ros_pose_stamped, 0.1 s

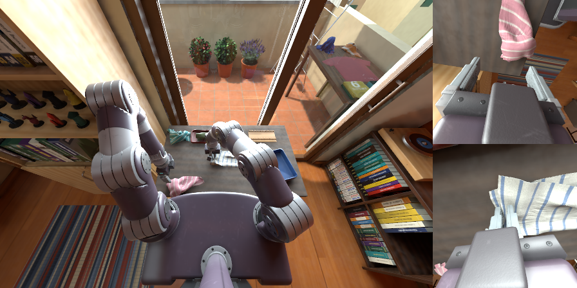R 475 24 14, 0 -2 -100, 0 -100 2, 11. L 303 252 160, 1 0 -100, -100 0 -1, 94. Base. Head 0 57. Camera 12 2 896, 54 0 -84, 0 -100 0
right_pose: {position: {x: 0.4750, y: 0.0236, z: 0.0144}, orientation: {x: 1.000, y: 0.001, z: -0.002, w: 0.008}}
right_gripper: {position: 0.0113}
left_pose: {position: {x: 0.3031, y: 0.2516, z: 0.1599}, orientation: {x: -0.706, y: 0.708, z: -0.002, w: 0.005}}
left_gripper: {position: 0.0940}
base: {forward: 0.0000, left: 0.0000, turn_left: 0.000}
head: {pan: 0.000, tilt: 1.001}

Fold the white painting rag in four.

right_pose: {position: {x: 0.4738, y: 0.0223, z: 0.0114}, orientation: {x: 1.000, y: 0.001, z: -0.003, w: 0.009}}
right_gripper: {position: 0.0083}
left_pose: {position: {x: 0.3033, y: 0.2514, z: 0.1598}, orientation: {x: -0.706, y: 0.708, z: -0.002, w: 0.005}}
base: {forward: 0.0000, left: -0.0001, turn_left: 0.000}
head: {pan: -0.002, tilt: 1.001}
